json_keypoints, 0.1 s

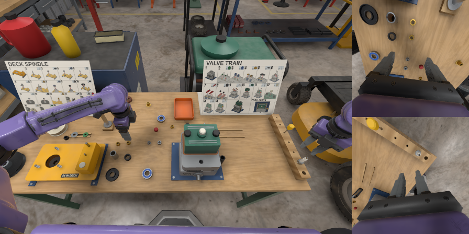R 384 -497 182, 0 1 -100, -74 -68 -1, 29. L 487 212 132, 0 0 -100, 100 2 0, 80. Base. Camera 124 1 715, 60 1 -80, 1 -100 0
{"right": {"points": [383.8, -497.7, 302.2, 401.8, -480.1, 182.4, 366.1, -513.0, 182.1]}, "left": {"points": [486.9, 212.3, 251.5, 536.7, 213.2, 131.3, 436.3, 211.2, 131.7]}, "base": [0.0, 0.0, 0.000]}

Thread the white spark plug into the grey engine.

{"right": {"points": [379.7, -542.8, 269.1, 392.1, -521.8, 149.1, 367.3, -563.4, 149.0]}, "left": {"points": [487.0, 212.2, 251.4, 536.8, 213.3, 131.2, 436.4, 211.3, 131.5]}, "base": [0.1, 0.1, 0.000]}
